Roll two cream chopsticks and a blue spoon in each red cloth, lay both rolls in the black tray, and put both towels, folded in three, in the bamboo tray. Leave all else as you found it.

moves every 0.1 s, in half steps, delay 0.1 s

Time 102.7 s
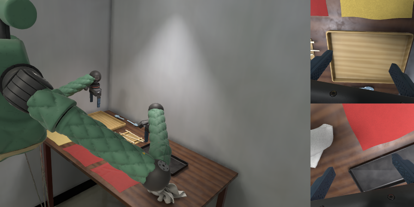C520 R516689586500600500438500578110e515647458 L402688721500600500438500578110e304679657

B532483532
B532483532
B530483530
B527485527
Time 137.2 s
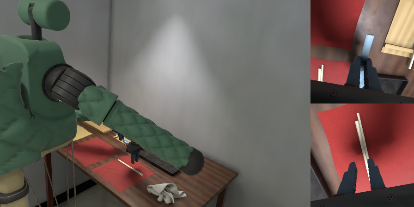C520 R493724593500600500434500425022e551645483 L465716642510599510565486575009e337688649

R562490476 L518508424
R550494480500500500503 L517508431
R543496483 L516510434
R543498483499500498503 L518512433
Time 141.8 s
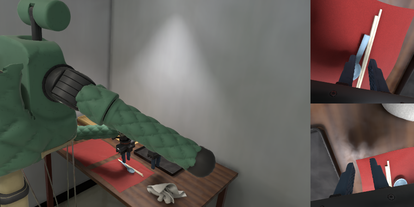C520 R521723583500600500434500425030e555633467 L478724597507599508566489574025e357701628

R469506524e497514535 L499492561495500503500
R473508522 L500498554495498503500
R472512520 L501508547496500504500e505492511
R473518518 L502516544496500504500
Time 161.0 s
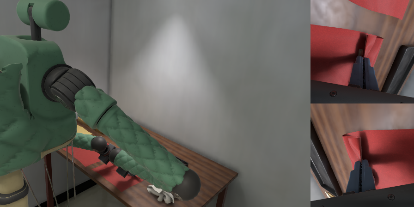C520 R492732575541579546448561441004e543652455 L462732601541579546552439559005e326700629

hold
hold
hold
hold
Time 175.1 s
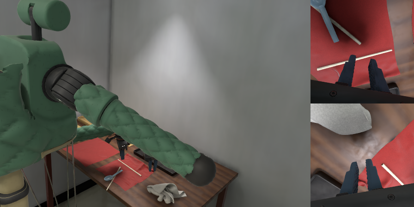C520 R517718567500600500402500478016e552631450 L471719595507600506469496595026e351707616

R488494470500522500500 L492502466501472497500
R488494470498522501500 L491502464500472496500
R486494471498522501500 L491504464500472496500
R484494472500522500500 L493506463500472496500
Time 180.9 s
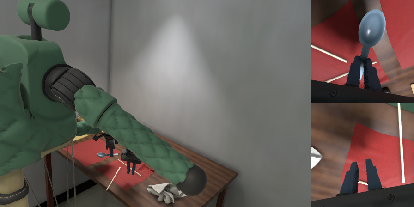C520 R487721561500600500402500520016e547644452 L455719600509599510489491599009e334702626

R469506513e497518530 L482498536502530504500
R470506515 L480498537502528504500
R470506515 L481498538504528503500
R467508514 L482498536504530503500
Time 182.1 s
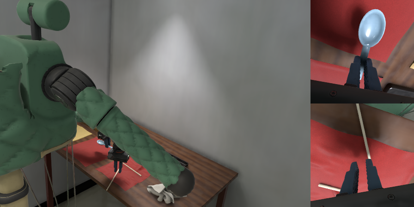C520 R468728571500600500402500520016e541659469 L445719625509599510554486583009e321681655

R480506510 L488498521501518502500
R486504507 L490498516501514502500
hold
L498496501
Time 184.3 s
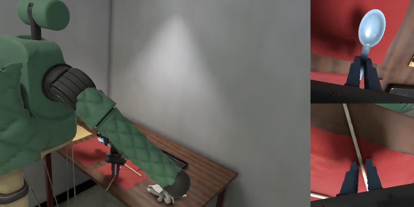C520 R465735574500600500402500521016e537664473 L443719630509599510565486575009e318676660

R499504498
R499502498
hold
hold
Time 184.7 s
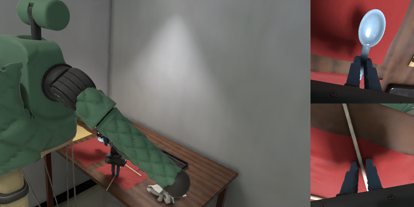C520 R465736574500600500402500521016e537664473 L443719630509599510565486575009e318676660

hold
R499498498500500500497
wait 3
R497498499500500500497
hold
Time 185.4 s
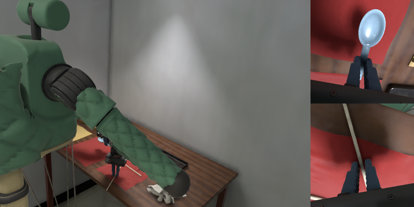C520 R465736574500600500402500521009e537664473 L443719630509599510565486575009e318676660

R500498500500500500497
hold
hold
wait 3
R499484498
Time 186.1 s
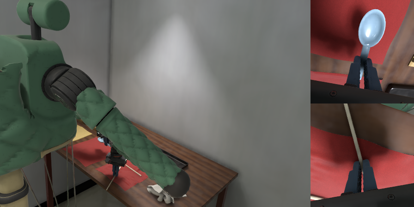C520 R466736574500600500402500521006e537664473 L443719630509599510565486575009e318676660

R499468498
R500462500
R499464503500496500500
R504474507500484500500
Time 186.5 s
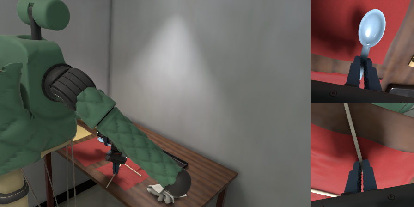C520 R466731574500600500402500521006e538663473 L443719630509599510565486575009e318676660

R506484513500474500500
R512488519500470500500
R517488525500470500500
R519492529500472500500
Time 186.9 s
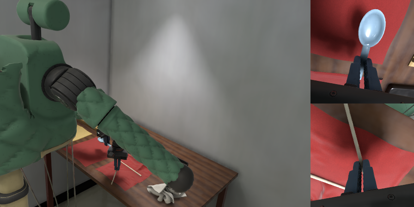C520 R468727577500600500400500504006e541660476 L443719630509599510565486575009e318676660

R520492532502472499500
R522492536502470499500e516478537
R522494536500470500500
R521494534500470500500
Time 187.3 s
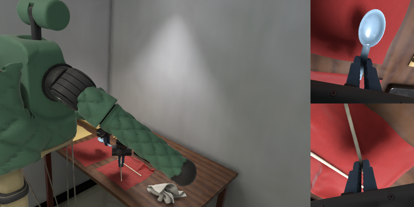C520 R472726584500600500402500482006e544656482 L443719630509599510565486575009e318676660

R521496534500470500500
R519498533500470500500
R520500535502470499500
R520502537502472499500
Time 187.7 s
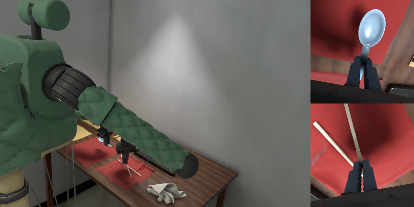C520 R477726592500600500408499460006e547652489 L443719630509599510565486575009e318676660

R519504539500470500500
R516508537500470500500
R517510534502470499500
R516512528502470499500
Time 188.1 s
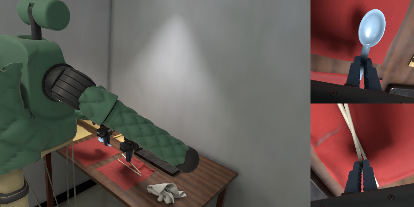C520 R482728601500600500420500440006e548650496 L443719630509599510565486575009e318676660

R510514520500472500500
R505518511500482500500
R503522505500490500500e497502517
R503524501
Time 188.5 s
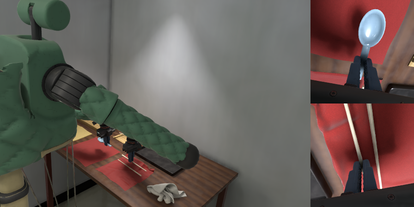C520 R485731606500600500433500426006e548649500 L443719630509599510565486575009e318676660

R500520500
R499512498
R499502498
hold
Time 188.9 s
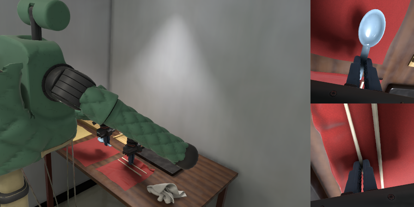C520 R485736606500600500434500425006e547650501 L443719630509599510565486575009e318676660

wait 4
R501496497
hold
hold
hold
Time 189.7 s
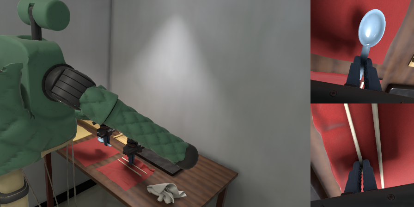C520 R485736606500600500434500425006e547650501 L443719630509599510565486575009e318676660

R499498498500500500510
R499498498500500500508
hold
hold
hold
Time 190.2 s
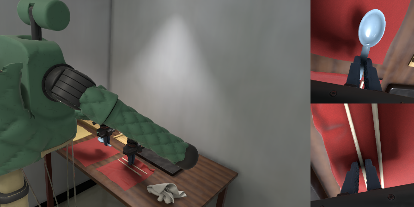C520 R485736606500600500434500425014e547650501 L443719630509599510565486575009e318676660

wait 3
R499478498 L503498496
R499460498 L508498494497502499500
R503454496 L513496489
R509456491 L518498487496500500500
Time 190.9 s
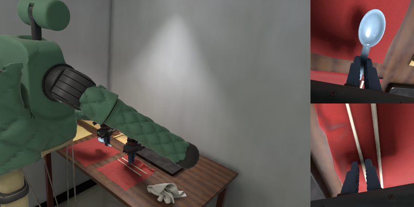C520 R485732606500600500434500425014e548648501 L444719629510599509565487575009e319676660

R522464482 L527498482
R534470474 L533498477496500500500
R549478464 L537498471496500500500
R561480456e521464447 L542500468496500500500
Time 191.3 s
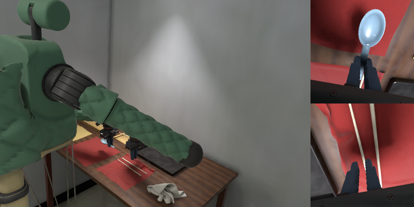C520 R490724602500600500434500425014e552644495 L450719626510599506565489575009e325679658

R567486451e519462444 L546500466496500500500
R570488452e515464441 L547500464495500498500
R564490457 L547502464
R558492460499500498503 L547502464497500499500
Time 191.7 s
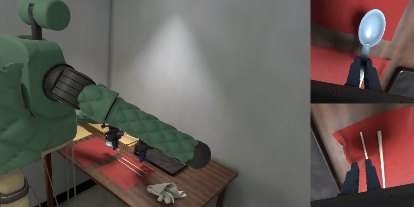C520 R505721592500600500434500425014e556635482 L460720618510599502565492576009e335683655

R550496466 L546502466496500500500
R548496472500500500507 L545502464495500498500
R546496475 L545506464495500498500
R544498476 L547508464495500498500
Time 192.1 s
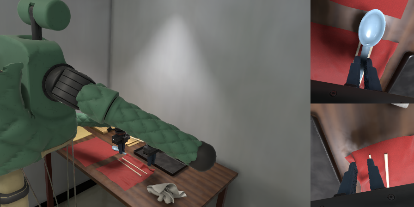C520 R517721585500600500434500425021e557630471 L471721610510599499565494576009e347687650

R542498477 L549508460496500500500
R540496478499500498506 L551508459496502500500
R541496480 L551510459495502498500
R540496482e504484485 L549512460495500498500
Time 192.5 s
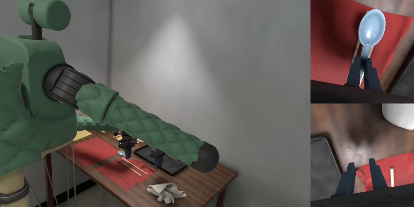C520 R527721579500600500434500425027e557626463 L482724601510599495565497576009e359690644

R535496485e504486489 L548512461
R531496487500500500503e502490490 L544510463497500499500
R522498491 L534508470
R514496493 L523506480497500499500
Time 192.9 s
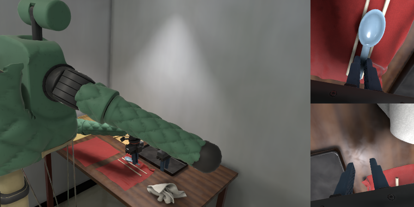C520 R536721576500600500434500425030e558623459 L493727592510599492566499575009e369692638

R505496497 L511500490
L499498498499500498500
L497496499
R497498499
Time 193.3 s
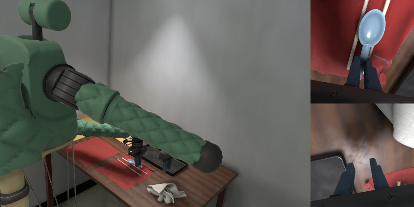C520 R538721575500600500434500425030e558622458 L497728590511599491566500575009e372693636

hold
hold
L497502499
R497496499 L496506500
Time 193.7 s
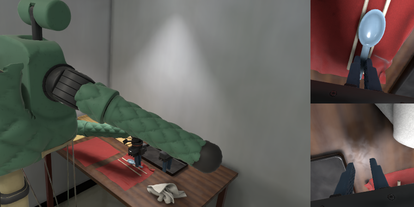C520 R538721575500600500434500425030e558622458 L497728590511599491566500575009e372693636

L496510500
L496512500
L496512500
L498510501
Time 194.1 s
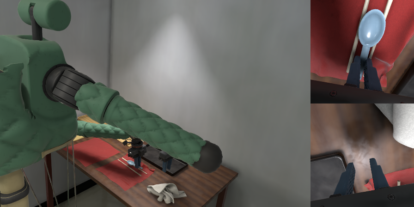C520 R538721575500600500434500425030e558622458 L496731590511599491566500575009e372693635

L498508501
L497506499
hold
hold
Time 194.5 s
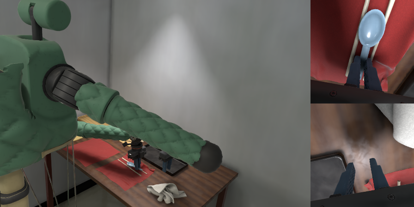C520 R538721575500600500434500425030e558622458 L496733590511599491566500575009e371694635

hold
hold
hold
L496496502
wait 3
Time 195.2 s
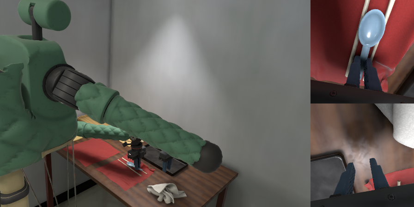C520 R538721575500600500434500425030e558622458 L496733590511599491566500575009e371694635

L497498499500500500511
hold
hold
L498496501
hold
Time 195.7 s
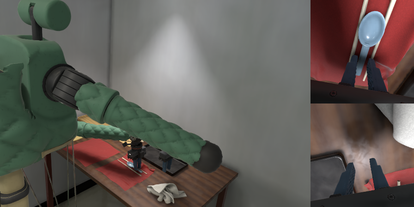C520 R538721575500600500434500425030e558622458 L496733590511599491566500575020e371694635

hold
hold
hold
L496480500
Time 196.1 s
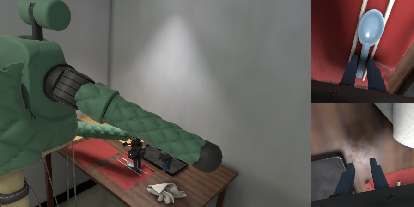C520 R538721575500600500434500425030e558622458 L496733590511599491566500575020e371694635

L494464501
R495496503 L494458505
R491498504 L489462510501500502500
R487498509 L483470524502500504500
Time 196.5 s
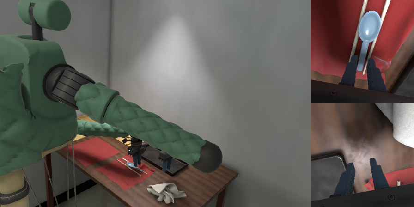C520 R538721575500600500434500425030e558622458 L495726591511599491566500575020e371693636

R483500515 L477480538504500504500
R477500520 L470486553505500506500
R474502524 L468490561504500504500
R472502525 L467492565504500504500
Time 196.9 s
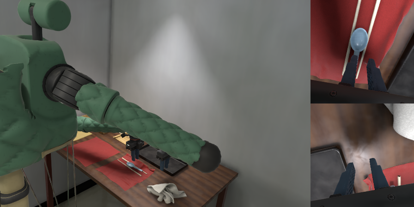C520 R534721579500600500434500425030e558624462 L490723600507600494566500575020e369690642

R470504526 L469494564504500504503
R470506526 L473498558504500504500
R471506523 L475502553503500505504
R469508527 L475506553502500504500
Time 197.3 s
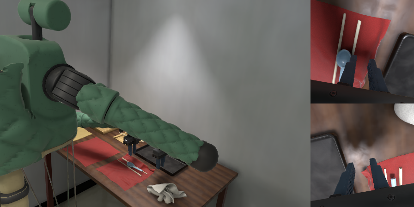C520 R528723585500600500434500425030e557628468 L485723614504600497566500575026e363686649

R467510528e497518544 L476510552504500503500
R467510528 L479512548504500503500
R470510526 L482512545504500503504
R476508519 L484512535
